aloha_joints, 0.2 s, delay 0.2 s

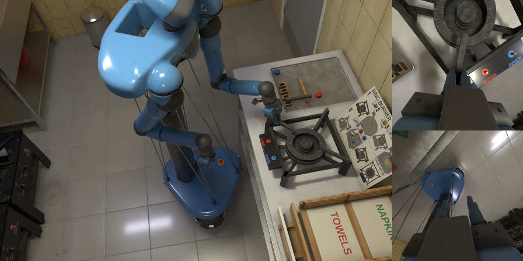R joints 1 -40 140 0 -100 -1, 195 -217 109, 0 0 -100, 0 -100 0, 44. L joints -18 -1 122 -1 -102 3, 457 97 172, 32 -9 -94, -25 -97 0, 13. Torso joints 811. Base. Camera 633 -944 1716, -30 47 -83, 92 37 -12
[-0.312, -0.022, 2.132, -0.015, -1.772, 0.053, 0.14, 0.011, -0.696, 2.442, 0.000, -1.746, -0.015, 0.47, 0.811, 0.000, 0.000, 0.000]

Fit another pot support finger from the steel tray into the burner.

[-0.314, -0.034, 2.113, -0.016, -1.741, 0.055, 0.00, 0.012, -0.697, 2.442, 0.000, -1.745, -0.015, 0.47, 0.811, 0.000, 0.000, 0.000]
